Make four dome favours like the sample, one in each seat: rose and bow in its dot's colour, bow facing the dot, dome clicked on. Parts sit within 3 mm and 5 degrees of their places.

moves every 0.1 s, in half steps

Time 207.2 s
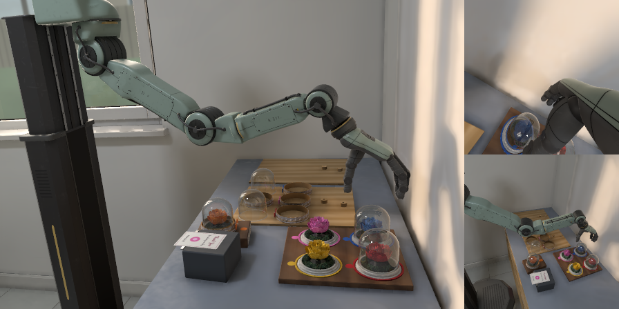C515 R582595493500600500595500470105t520494648i527618649m505618650r484619646e476555535

hold
hold
R487500509500502500500
R472502520500504500500
R457506530500506500500
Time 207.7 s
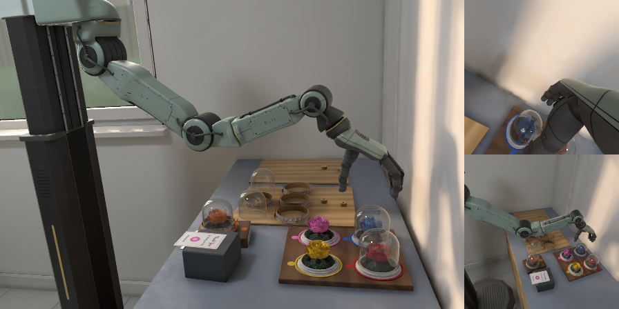C515 R578595496501600500595499468105t520494648i527618649m505618650r484619646e474560537

R445506540500508500500
R434510547500508502500
R427510552501508502500
R422512557501510502500
R419512560501510502500
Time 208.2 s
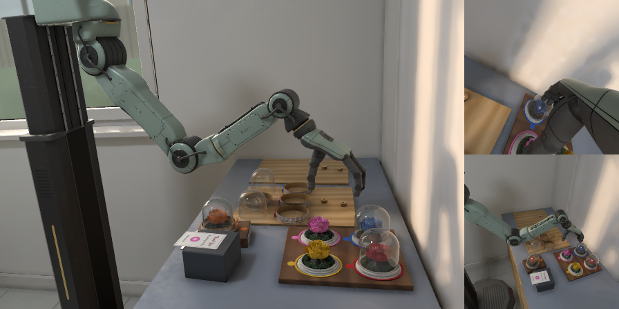C515 R559598510501600500591499459105t520494648i527618649m505618650r484619646e460578547

R416512561501510502500
R416512561501512502500
R416512561501512502500
R416512561501510502500
R416512561501510502500
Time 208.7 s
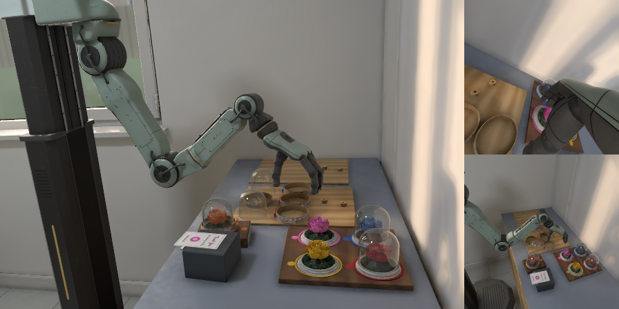C515 R536601527501600500587499450105t520494648i527618649m505618650r484619646e442593559

R417512559501510502500
R416512561501510504500
R416512561501510504500
R419512560500510502500
R424512555500510502500
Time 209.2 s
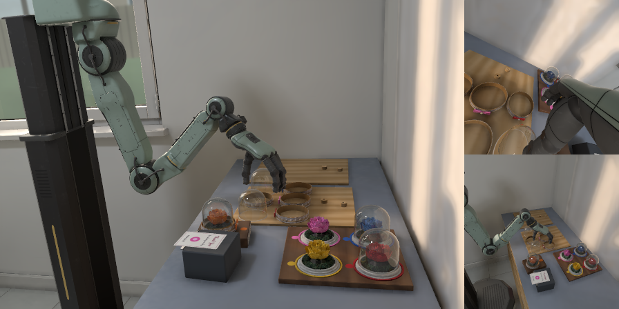C515 R513604544501600499581499441105t520494648i527618649m505618650r484619646e422601569

R439512545501508502500
R460510529
R480508514501502502500
R495506505
R500502502
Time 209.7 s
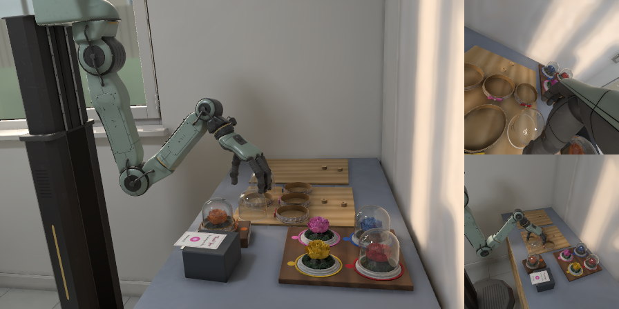C515 R505606549500600500579500439105t520494648i527618649m505618650r484619646e412603572

hold
hold
R502510500
R504522501
R504536501
R502548500
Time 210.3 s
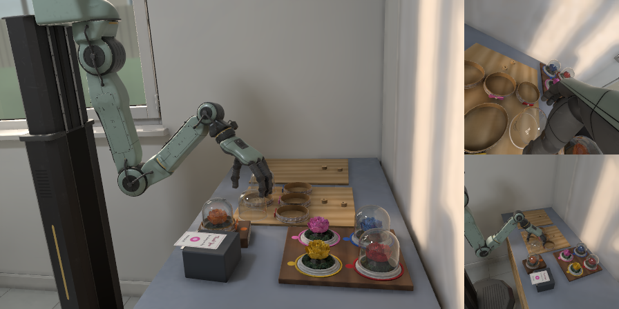C515 R506611549500600500579500439105t520494648i527618649m505618650r484619646e410603572

R500550500
R498548500
R498538500
R500526500
R500514500
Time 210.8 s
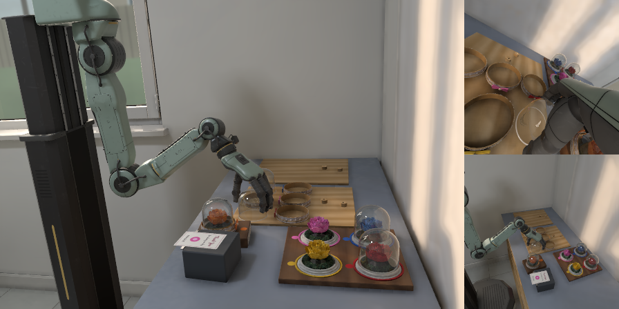C515 R506622549500600500579500439105t520494648i527618649m505618650r484619646e403604573

hold
hold
hold
Rt500506500i500495500m500496500r500497500
Rt500507500i500493500m500495500r500496500
Rt499507500i500493500m500495500r500496500
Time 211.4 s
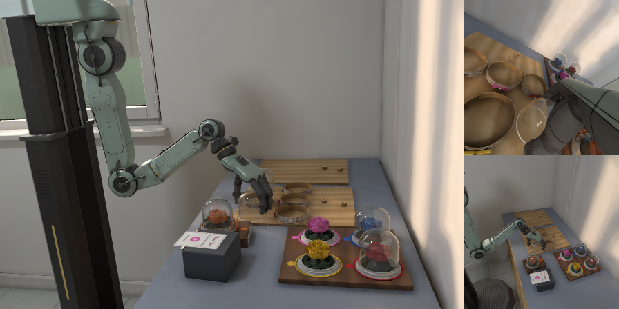C515 R506623549500600500579500439094t520500648i527612650m505614650r484616646e403604573

Rt499507500i500493500m500495500r500496500
Rt500507500i500493500m500495500r500496500
Rt500507500i500493500m500495500r500496500
Rt500501500i500499500m500495500r500496500
Rt500503500i500497500m499500500r500495500
Rt500507501i500495501m499500500r500493500
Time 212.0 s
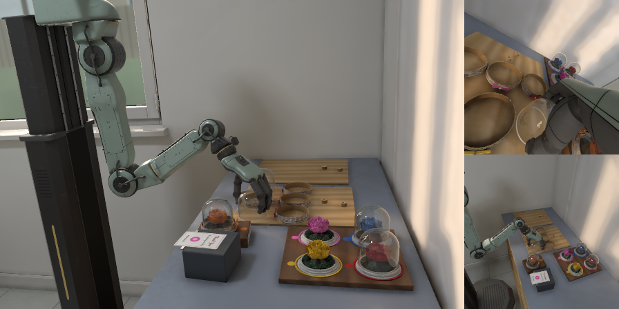C515 R506623549500600500579500439085t519504648i527608649m505608650r484609646e403604573

Rt500509501i500494501r500493500
Rm501498500
hold
R500492500
R502478500m500498500
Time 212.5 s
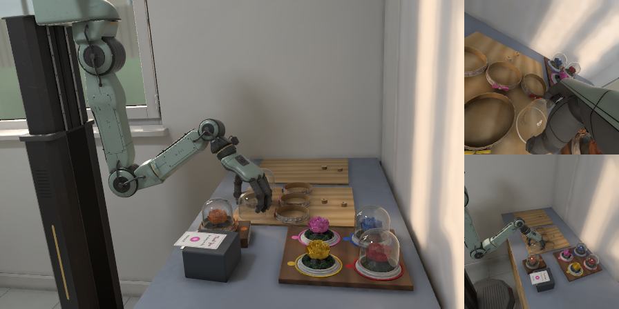C515 R506622549500600500579500439082t519506649i527607650m505608650r484602646e403604573

R504462491
R510450476
R519454457
R528466437
R535476420
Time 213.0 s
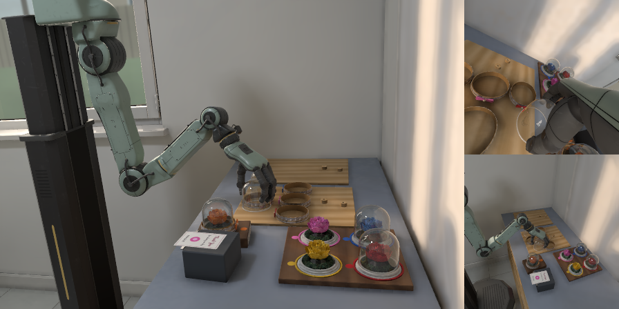C515 R509612542500600500579500439081t519507649i527606650m505608650r484602646e414602570

R539482409
R540484405
R540484405
R540484405
R540484405
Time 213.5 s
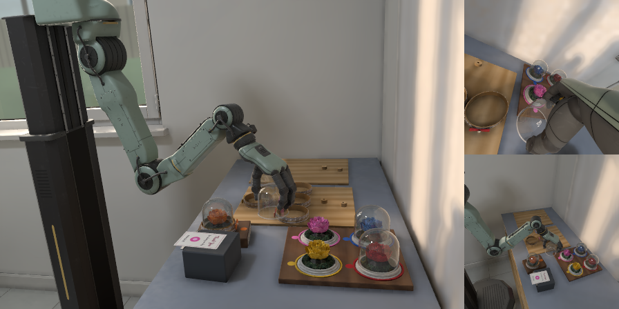C515 R521606514499600501579501439081t519507649i527606650m505608650r484602646e430597558

R540482405t502505500
R540484407
R542484407
R542484405
R542486407
